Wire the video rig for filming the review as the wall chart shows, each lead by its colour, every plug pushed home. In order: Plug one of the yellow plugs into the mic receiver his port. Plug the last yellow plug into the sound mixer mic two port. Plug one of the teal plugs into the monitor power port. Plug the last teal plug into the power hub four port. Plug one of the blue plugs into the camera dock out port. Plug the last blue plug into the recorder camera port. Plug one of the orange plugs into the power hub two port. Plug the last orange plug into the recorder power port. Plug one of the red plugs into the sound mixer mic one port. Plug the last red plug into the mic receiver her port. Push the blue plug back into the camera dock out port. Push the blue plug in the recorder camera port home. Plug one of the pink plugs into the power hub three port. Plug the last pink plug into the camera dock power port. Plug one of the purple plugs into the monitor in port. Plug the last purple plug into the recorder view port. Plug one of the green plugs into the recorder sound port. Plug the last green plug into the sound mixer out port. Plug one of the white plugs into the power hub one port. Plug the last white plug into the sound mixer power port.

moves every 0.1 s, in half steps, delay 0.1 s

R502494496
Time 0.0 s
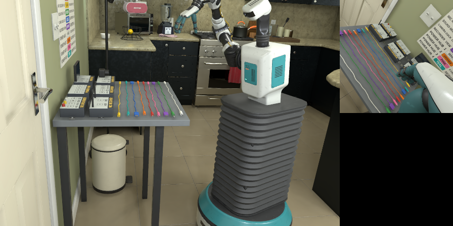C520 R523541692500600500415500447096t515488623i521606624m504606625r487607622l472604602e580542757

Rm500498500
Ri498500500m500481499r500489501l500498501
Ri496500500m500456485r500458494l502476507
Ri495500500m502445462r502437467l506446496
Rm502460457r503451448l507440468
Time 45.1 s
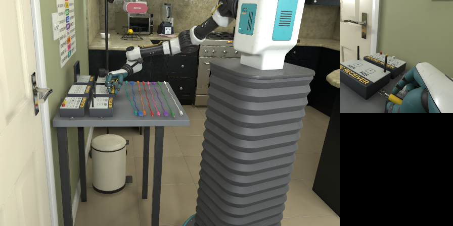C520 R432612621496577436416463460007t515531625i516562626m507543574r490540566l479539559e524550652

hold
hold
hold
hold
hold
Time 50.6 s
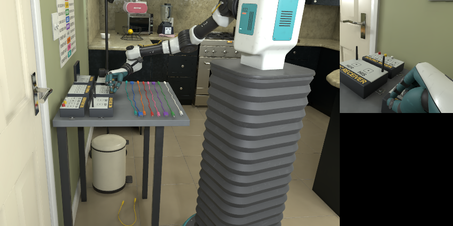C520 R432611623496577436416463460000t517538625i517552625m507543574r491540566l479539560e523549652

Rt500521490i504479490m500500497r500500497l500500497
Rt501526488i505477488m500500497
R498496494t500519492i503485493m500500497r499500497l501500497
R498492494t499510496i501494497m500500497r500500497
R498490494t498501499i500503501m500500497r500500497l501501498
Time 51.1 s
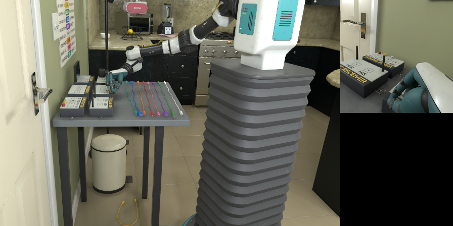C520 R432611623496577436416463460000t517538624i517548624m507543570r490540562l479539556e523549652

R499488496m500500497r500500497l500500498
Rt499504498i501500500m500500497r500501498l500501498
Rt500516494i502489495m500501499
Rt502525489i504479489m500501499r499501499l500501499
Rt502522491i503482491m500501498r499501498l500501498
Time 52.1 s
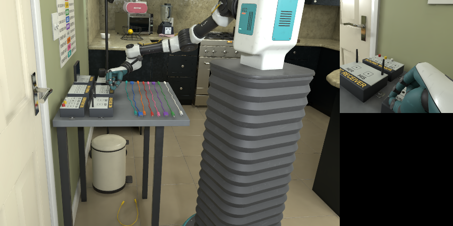C520 R431608623496576436417462460000t515539622i519551624m507544566r490540558l479540553e523548654

R508428507496488498500t500488501i498513501m499500505r500500503
R514420505495484496500t500496501i499504500r500500502l500500502
R540432507497478490500m500500502r500500502
R570458510498472484500t500501500i499500500r500500502
R592482513499470478500t500501500r500500502l500500501
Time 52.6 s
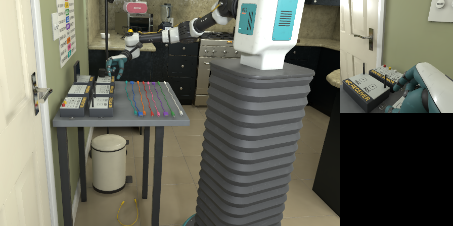C520 R435592626506575434421464451018t515524624i516569626m506544574r490540564l478539558e523538660

R601492514498470477500t500501500
R601496514498470477500
R598498514498468477500t500501500
R588498511500470477500
R576498508502472479500
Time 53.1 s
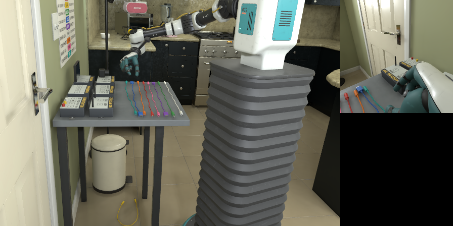C520 R461590630539569439431478431017t515525624i515570626m506544574r490540566l478539559e527527667

R562498506500476483500
R546496505499482488500
R528496501500490493500
hold
hold
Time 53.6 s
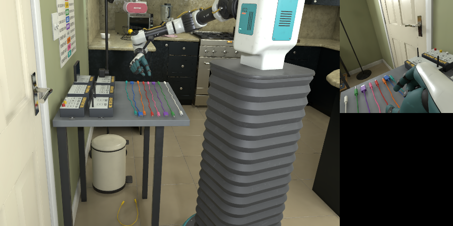C520 R473590632554564446440485421016t515526624i515570626m506544574r490540566l478539559e527526667

hold
R522500506501498492500
R542504516503498480500
R559506525503498470500
R569506531502498466500
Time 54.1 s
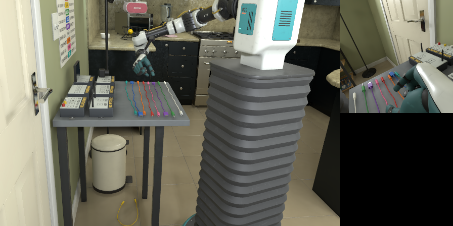C520 R480591635562558448440493420016t515526624i515570626m506544574r490540566l478539559e528525668

R574504535502498463500
R573502533504498462500
R571502531504500462500
R571502531504500462500
R570502533505502464500
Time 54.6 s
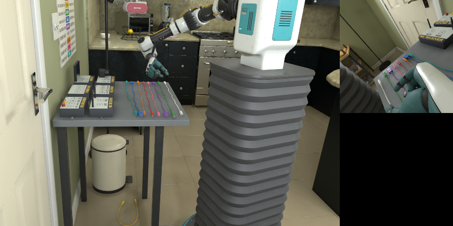C520 R496592643577539449441512420016t515526624i515570626m506544574r490540566l478539559e530523670

R567502532507504462500
R565504529507506462500
R563504527507508462500
R561506527508510464500
R558506527511512464500
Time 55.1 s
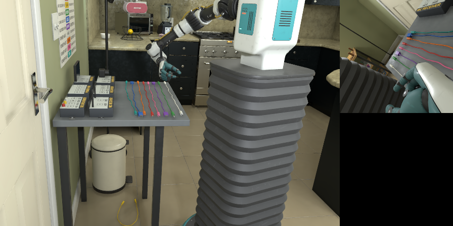C520 R512593651583516446444534424016t515526624i515570626m506544574r490540566l478539559e534522671

R554508525509514466500
R552510523510516467500
R550514520511518469500
R545518516513520470500
R540522513514520472500
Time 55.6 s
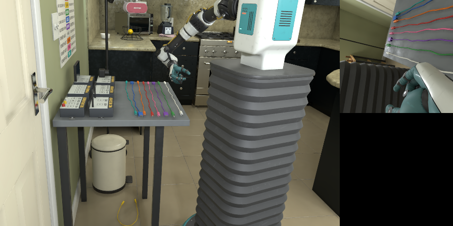C520 R525597657576498435447556436016t515526624i515570626m506544574r490540566l478539559e539524673

R538526511514522472500
R533528510515524474500
R532530509513526475500
R526532505515526476500
R525536503515526476500
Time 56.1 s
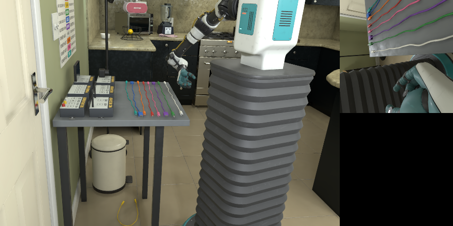C520 R533604660560490420451574454016t515526624i515570626m506544574r490540566l478539559e546528674

R522538503514528479500
R520538503514528479500
R517540502514530479500
R516542501513530480500
R513544500511532482500
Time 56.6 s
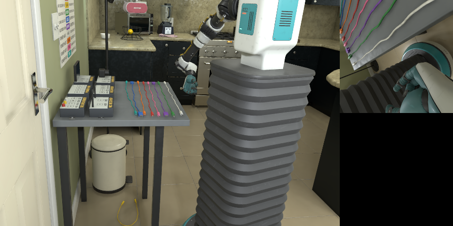C520 R537616662534491406458588477016t515526624i515570626m506544574r490540566l478539559e555534673

R510544497511532482500
R508546497511532482500
R506546495511532482500
R504546495510532483500
R502546496510534483500
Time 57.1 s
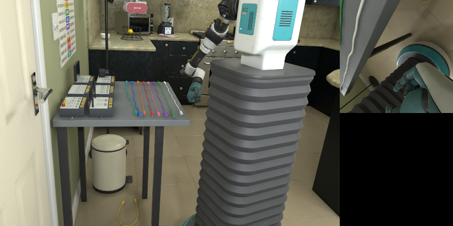C520 R538628662509496400468594493016t515526624i515570626m506544574r490540566l478539559e561539671

R501548494508534484500
R498550494508534484500
R495548494508534484500
R495548494507536482500
R494548492505536484500
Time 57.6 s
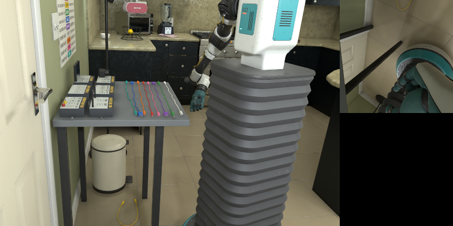C520 R537641661479502402481598506016t515526624i515570626m506544574r490540566l478539559e566546668

R491548492504534485500
R491546492504534485500
R491546492504536485500
R491546492502536486500
R488546491502536486500
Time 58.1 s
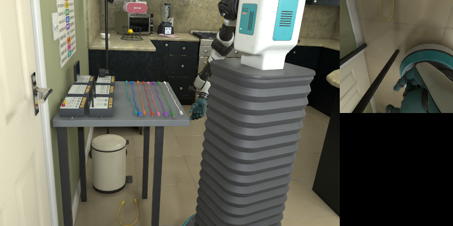C520 R534654660452509413497599512016t515526624i515570626m506544574r490540566l478539559e570553663

R488546491501536484500
R488544491501536484500
R488544491499536486500
R488542491499536486500
R490542493498536484500
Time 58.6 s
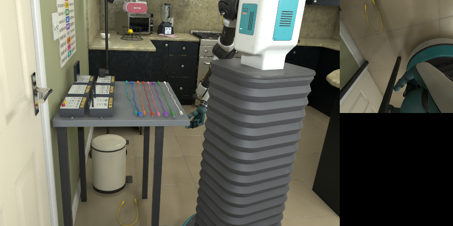C520 R530666660429516431513599510016t515526624i515570626m506544574r490540566l478539559e571560657

R491542492498536484500
R490540490498536487500
R492538489498536487500
R490538490498536487500
R492538489496536485500
